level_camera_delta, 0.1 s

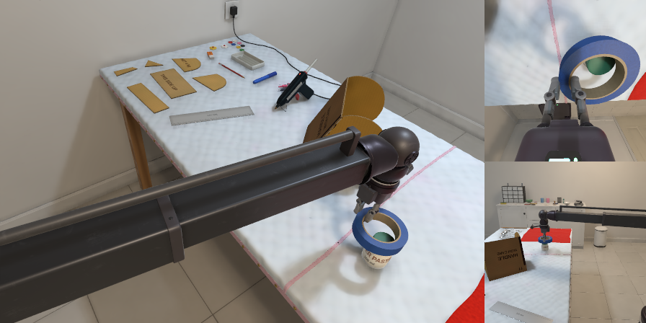R 306 555 444, 1 100 -1, 60 -1 -80, 15. Camera 671, 4 68 73, 100 -6 0

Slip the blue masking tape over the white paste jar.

R506500499500500500486
